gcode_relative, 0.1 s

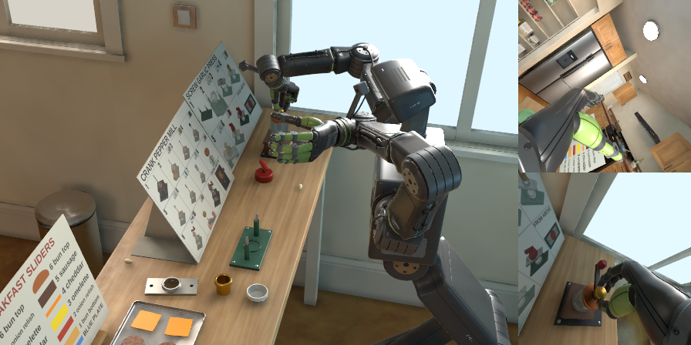R 404 -507 156, 0 -1 -100, -39 -92 1, 18, tips 12 30 124, 25 64 125, 6 61 125, -10 43 56, -22 42 51. L 320 252 536, 98 12 17, 13 -99 -9, 96, tips 15 12 123, 21 -106 124, 4 -106 125, -13 -107 122, -28 -104 102. Base. Camera 156 1522 1291, 13 -82 -56, -99 -16 1

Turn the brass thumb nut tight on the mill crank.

T1 G91 G1 X0.0 Y0.0 Z0.0 A0.0 B0.0 C-3.0 S3.4
T1 M100 (thumb) 1.3 0.2 -0.9
T1 M100 (index) -0.6 -1.0 -0.9
